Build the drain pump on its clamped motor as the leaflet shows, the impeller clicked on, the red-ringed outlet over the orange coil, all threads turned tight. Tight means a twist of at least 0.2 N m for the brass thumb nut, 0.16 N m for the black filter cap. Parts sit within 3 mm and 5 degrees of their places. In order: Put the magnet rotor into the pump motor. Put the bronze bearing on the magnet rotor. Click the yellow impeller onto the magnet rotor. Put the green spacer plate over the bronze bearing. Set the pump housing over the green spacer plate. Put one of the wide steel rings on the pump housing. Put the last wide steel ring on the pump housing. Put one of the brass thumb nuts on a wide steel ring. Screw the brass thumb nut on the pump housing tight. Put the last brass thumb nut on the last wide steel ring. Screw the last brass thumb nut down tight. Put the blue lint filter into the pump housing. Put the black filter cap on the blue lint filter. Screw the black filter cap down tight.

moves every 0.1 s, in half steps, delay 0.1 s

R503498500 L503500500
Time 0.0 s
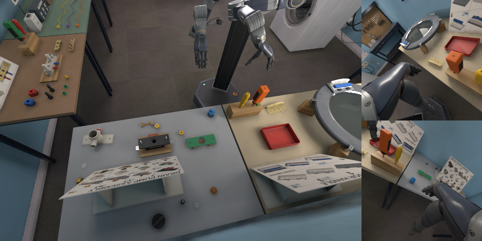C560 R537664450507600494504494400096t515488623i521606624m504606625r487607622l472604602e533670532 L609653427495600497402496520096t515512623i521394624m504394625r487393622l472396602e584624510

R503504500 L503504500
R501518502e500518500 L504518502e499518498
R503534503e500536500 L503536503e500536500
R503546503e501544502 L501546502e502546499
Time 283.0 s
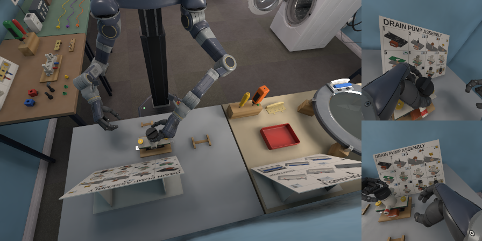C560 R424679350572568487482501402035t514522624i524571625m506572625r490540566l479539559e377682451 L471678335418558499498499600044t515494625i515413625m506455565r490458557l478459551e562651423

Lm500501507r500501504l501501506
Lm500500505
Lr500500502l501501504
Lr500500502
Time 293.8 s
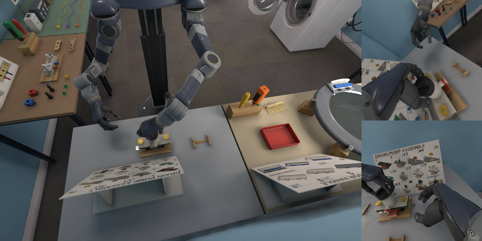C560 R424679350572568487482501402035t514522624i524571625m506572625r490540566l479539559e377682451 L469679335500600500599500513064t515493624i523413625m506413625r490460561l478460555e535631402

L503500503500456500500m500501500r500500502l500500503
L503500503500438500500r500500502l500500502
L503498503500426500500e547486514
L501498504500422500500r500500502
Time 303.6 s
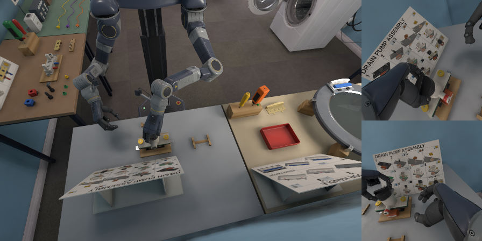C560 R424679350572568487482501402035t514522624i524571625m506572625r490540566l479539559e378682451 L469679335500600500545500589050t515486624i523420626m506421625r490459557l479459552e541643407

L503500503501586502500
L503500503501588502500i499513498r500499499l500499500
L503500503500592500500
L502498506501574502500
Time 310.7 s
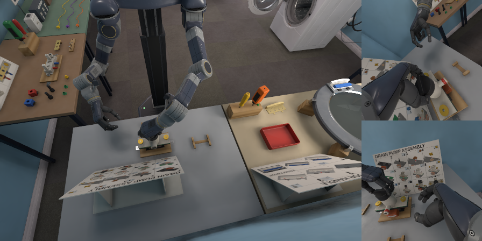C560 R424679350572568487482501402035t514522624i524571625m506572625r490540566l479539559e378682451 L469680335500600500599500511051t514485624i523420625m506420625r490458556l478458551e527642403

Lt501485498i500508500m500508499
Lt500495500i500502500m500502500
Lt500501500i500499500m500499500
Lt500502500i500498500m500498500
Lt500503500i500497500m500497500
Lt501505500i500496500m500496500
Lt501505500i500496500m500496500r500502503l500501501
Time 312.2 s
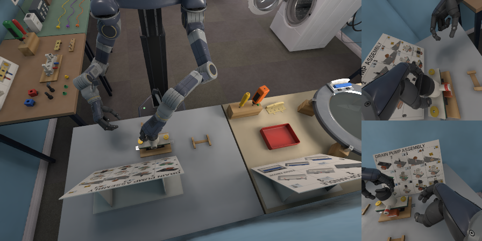C560 R424679350572568487482500402035t514522624i524571625m506572625r490540566l479539559e378682451 L470680335500600500571499571064t515493624i524414625m506414626r490459564l478461559e535653410

L500498503500396500500r500500502
L500498503500392500500
L501500502500392500500
L501500502499392498500
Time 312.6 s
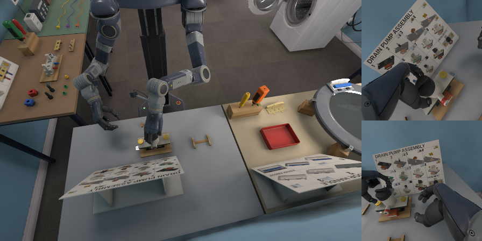C560 R424679350572568487482501402035t514522624i524571625m506572625r490540566l479539559e378682451 L469680335499600500499500600064t515493624i524414625m506414626r490459566l478461559e525657411

L501498502500392497500
L500498503502392499500
L500500503502398499500e405442481
L501500504502408499500
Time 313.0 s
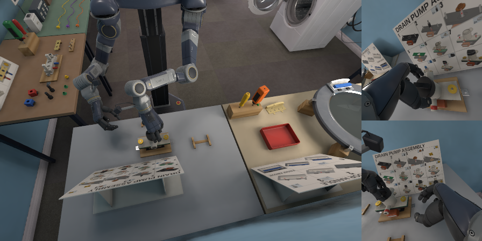C560 R424679350572568487482501402035t514522624i524571625m506572625r490540566l479539559e378682451 L469680335499600500435500576064t515493624i524414625m506414626r490459566l478461559e511652408

L502498506502440499500
L501498507502476499500
hold
Lt500497500i500503500m500503500
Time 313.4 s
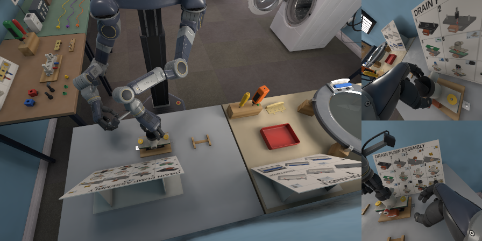C560 R424679350572568487482501402035t514522624i524571625m506572625r490540566l479539559e377682451 L469680335500600500412500547064t515493624i524414625m506414626r490459566l478461559e498643406

Lt500489500i500511500m500511500
Lt500496500i500502500m500502500
Lt501488499i500505500m500505499r500500498l501499498
Lt501481497i499507499m500506498r500500497
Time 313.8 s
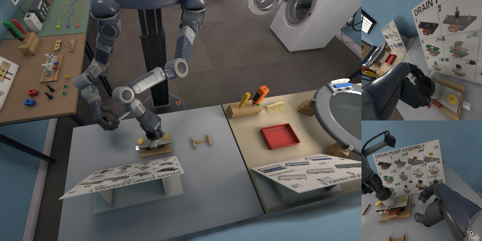C560 R424679350572568487482501402035t514522624i524571625m506572625r490540566l479539559e377682451 L469680335500600500412500548055t515488624i524419625m506419626r490459566l478461559e497642406

Lt502477497i499510499m500509498l501500497
Lt502476496i499513499m500511498r500500497l500500498
Lr500500497l500500498
Ll500500498
Lt502476495i499512498r500500497l501499498
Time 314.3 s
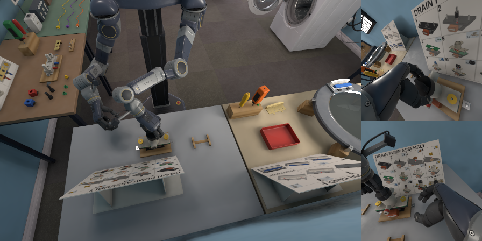C560 R424679350572568487482501402035t514522624i524571625m506572625r490540566l479539559e377682451 L469680336500600500412500548050t515486624i524420626m506421625r490460561l479460555e498642406

Ll501499498
L504498502498502501500
L503498500498516501500r500499498l500500498
L503498500500536500500
L503498500500564500500
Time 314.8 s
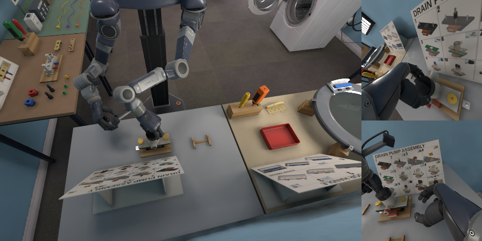C560 R424679350572568487482501402035t514522624i524571625m506572625r490540566l479539559e377682451 L469680335500600500414500552050t515486624i524421625m506421625r490459558l479459553e499644406

L503498500500588500500r499499498l500499499
L503498503500600500500e592544516
L503498503498602501500
L501498502498602501500
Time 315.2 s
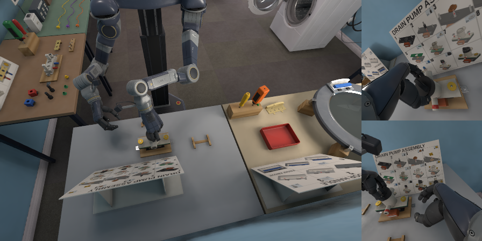C560 R424679350572568487482501402035t514522624i524571625m506572625r490540566l479539559e378682451 L469680335501600500467500594050t516486624i524420625m507422625r490458556l478459551e520656409

L500498503500602500500
L501498504500602500500e554504510
L501498504500602503500
L501498504500602503500
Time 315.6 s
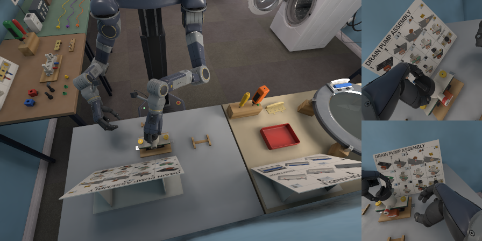C560 R424679350572568487482501402035t514522624i524571625m506572625r490540566l479539559e378682451 L469680335501600500540499591050t516486624i524420625m506421625r490458556l478459551e531657412

L501498504501602502500
L501498504501596502500t500477496r500499500
L501498504500588503500
L501498507500568503500
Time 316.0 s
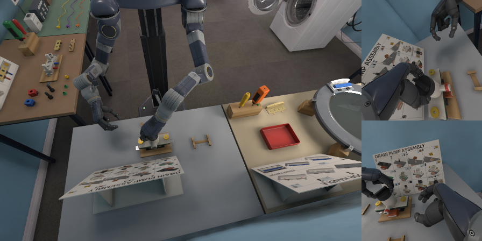C560 R424679350572568487482501402035t514522624i524571625m506572625r490540566l479539559e378682451 L469680335500600500591500542050t516485624i523419625m506421625r490458556l478459551e529649407

L501498507500546500500
L501498507500534500500
L501498507500528500500t497477496
L502498509500520500500
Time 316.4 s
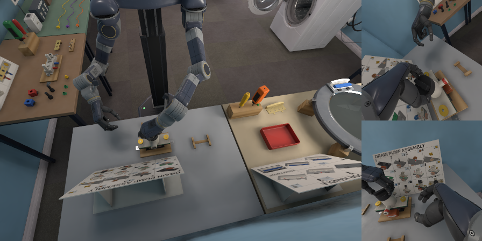C560 R424679350572568487482501402035t514522624i524571625m506572625r490540566l479539559e378682451 L469680335500600500599500513050t518485624i523419625m506421625r490457556l478459551e526644404

L502498509500514500500t496478495i500514498
L501498507501512502500
L501498507501510502500t494478495m501511497
L502498509500510500500
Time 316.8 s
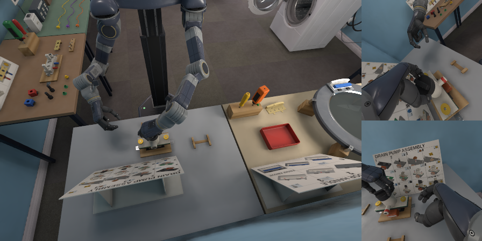C560 R424679350572568487482501402035t514522624i524571625m506572625r490540566l479539559e378682451 L469680335499600500600501503050t519484624i524419625m505421625r490457556l478459551e523641403

L502498509500512500500t492478495
L502498509502512499500
L503498503500500500500t490478495
hold
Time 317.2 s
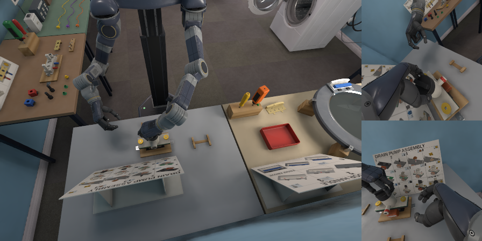C560 R424679350572568487482501402035t514522624i524571625m506572625r490540566l479539559e378682451 L469680335500600500600500499049t520484624i524419625m504421625r490457556l478459551e522640402

hold
Lt489478495m503511497
hold
Lt491479496m502511498
Lt494490498i499506499m501505499
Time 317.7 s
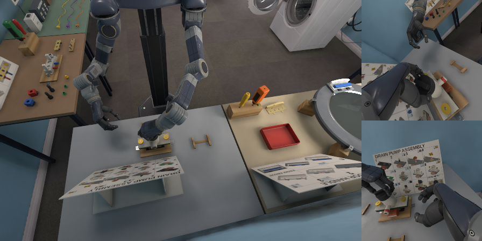C560 R424679350572568487482501402035t514522624i524571625m506572625r490540566l479539559e378682451 L469680334499600500600501502050t519485624i525419625m505421625r490457556l478459551e522640402

L502498506t500500499i499500500m499500500
Lt500501500i500498500m499498500
Lt500503500i500497500m500497500
Lt500504500i500497500m500496500
L501498504t499509500i500493500m501492500r500501502l500501502
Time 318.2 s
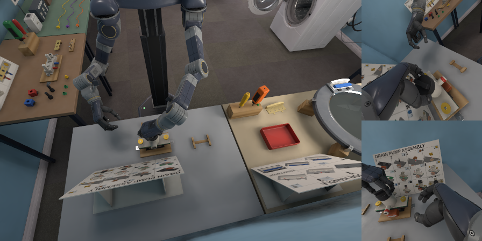C560 R424679350572568487482501402035t514522624i524571625m506572625r490540566l479539559e378682451 L470680335500600500600500501056t519487624i524415625m504418625r490457556l478459551e522640402

Lt497507500i500496500m501493500r500503503l500501503
Li500499500m502497500r500502506l501503504
Lt497501500r500501504l501501505
Lr500500503
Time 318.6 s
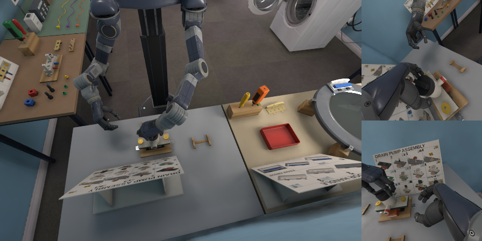C560 R424679350572568487482501402035t514522624i524571625m506572625r490540566l479539559e378682451 L469680335499600500600501500068t517494624i524411625m506411625r490460561l479461555e522640402

Lr500500502l500500503
Lr500500502
Lr500500502l500500502
Lr500500502
Lt500498500i500502500m500501500r500500502
Lm500502500
hold
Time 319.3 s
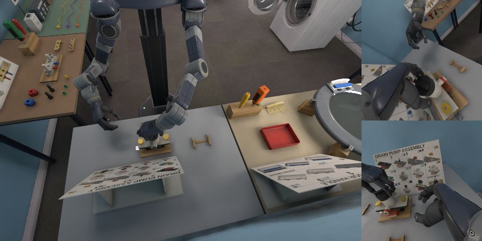C560 R424679350572568487482501402035t514522624i524571625m506572625r490540566l479539559e378682451 L469680335499600500600501500066t515494624i524413625m506412625r490460566l479461560e522640402

L501498504500494500500
L501498507500482500500
L501498507500472500500
L502498506500466500500
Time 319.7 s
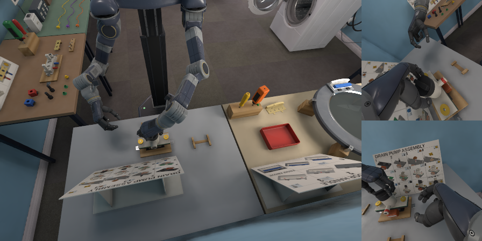C560 R424679350572568487482501402035t514522624i524571625m506572625r490540566l479539559e378682451 L469680335500600500600500509064t516493624i524414625m506413625r490460566l479461560e524643403

L503498503500462500500
L501500502500462500500
L500500503500472500500
hold
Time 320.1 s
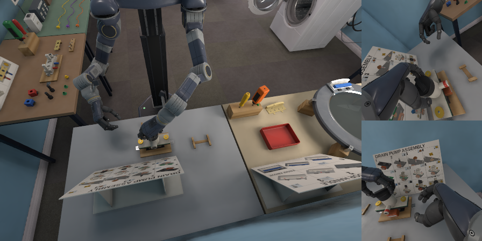C560 R424679350572568487482501402035t514522624i524571625m506572625r490540566l479539559e378682451 L469680335500600500593500537064t516493624i524414625m506413625r490460566l479461560e529651407

hold
Lt499498500i500502500m500501500
Lt499490500i500510500m500509500
Lt500498500i500504500m500505500
Lt500492500i499503500r500500499l500500499
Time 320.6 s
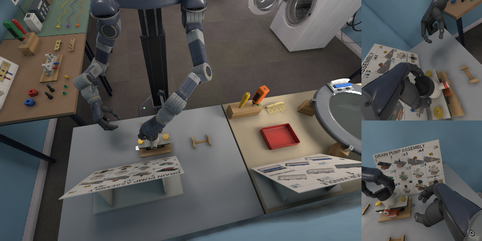C560 R424679350572568487482501402035t514522624i524571625m506572625r490540566l479539559e378682451 L469680335500600500592500538055t515488624i524419625m506418625r490460566l479461560e529651407

L503498503t501486499i499506500m500505499r500500497l500500497
Lt502477497i499511499m500509498l501500497
Lm500510498r500500497
Lt501477495i499514498m500513497r500500497l501499498
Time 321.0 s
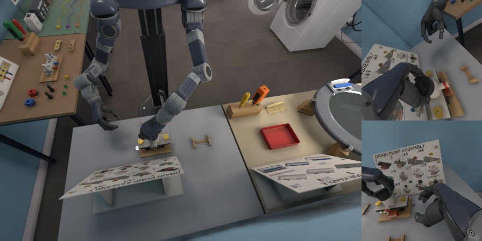C560 R424679350572568487482501402035t514522624i524571625m506572625r490540566l479539559e378682451 L469680335500600500593500538051t515485624i524419625m506418625r490460563l479461557e529651407

Ll501499498
Lr500500497l500500498
Lr500500497l500500498
hold
L503498503500506500500t501477496r500499498l500499498
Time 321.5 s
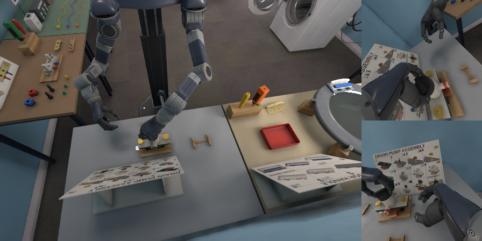C560 R424679350572568487482501402035t514522624i524571625m506572625r490540566l479539559e378682451 L469680335500600500592500538051t515485624i524420625m506419625r490460559l479460554e529651407

L503498503500516500500
L503498503500522500500
L501498504498522501500r500499499l500499498
L501498504498522501500t496477496m500511498
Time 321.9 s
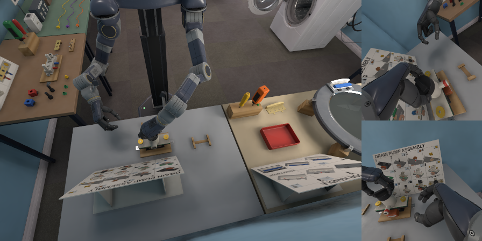C560 R424679350572568487482501402035t514522624i524571625m506572625r490540566l479539559e378682451 L469680335500600500596500527050t519485624i523419625m506420625r490459558l479459552e528649406

L502498506500522500500
L501498507500520500500t492477495m501510498r499499499
hold
L501498507500508500500t490477495r500499499
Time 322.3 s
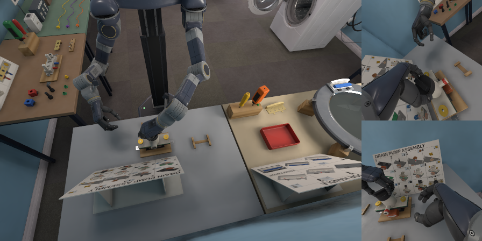C560 R424679350572568487482501402035t514522624i524571625m506572625r490540566l479539559e378682451 L469680335500600500599500516050t521485624i523419625m505421625r490458556l478458551e526645404

hold
L502498509500506500500t489477495
L502498509500508500500
hold
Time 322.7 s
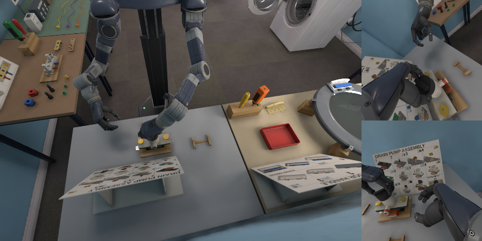C560 R424679350572568487482501402035t514522624i524571625m506572625r490540566l479539559e378682451 L469680335500600499599500514050t518485624i523419625m505421625r490457556l478458551e525645404

Lt490478495
hold
Lt489478495
L501498504500500500500
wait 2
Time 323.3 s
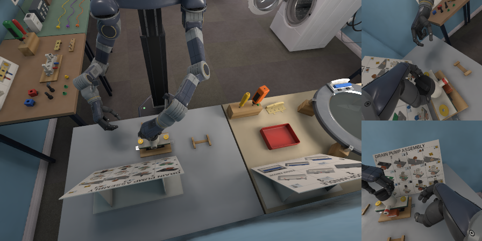C560 R424679350572568487482501402035t514522624i524571625m506572625r490540566l479539559e378682451 L469680335500600499599500515050t516485624i523419625m505421625r490457556l478458551e525645404

hold
Lt490478495i501514499m502509498
Lt494487498i501508500m501505499
Lt500499500i500501500m500501500
Lt501501500i499499500m500499500
L502498506t501502500i499497500m500497500
Lt500503500i500496500m500496500
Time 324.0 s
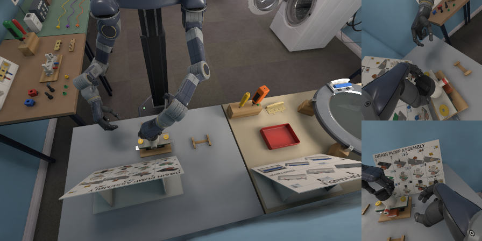C560 R424679350572568487482501402035t514522624i524571625m506572625r490540566l479539559e378682451 L469680335500600499599500514053t516487625i523417625m505420625r490457556l478458551e525645404

Lt500508500i500493500m500493500r500501502l500501501
Li501495500m501493500r500501504l500501503
Li501498500m501496500l501502506
Lr500501506
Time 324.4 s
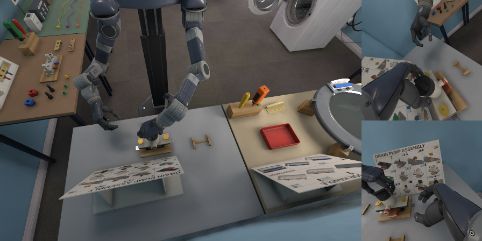C560 R424679350572568487482501402035t514522624i524571625m506572625r490540566l479539559e378682451 L469680335500600499599500513066t516493625i523411626m505413625r490458558l478459552e525645404

Li500501500l500501502
Lr500501505l500500502
Lr500500502
Lr500500502l501501502
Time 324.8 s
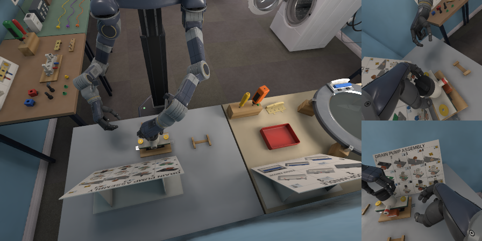C560 R424679350572568487482501402035t514522624i524571625m506572625r490540566l479539559e378682451 L469680335500600499599500513068t516495625i524411626m506412625r490460564l478461556e525645404

Ll500500502
Ll500500502
L501496504
L501490504500504500500
L502480506
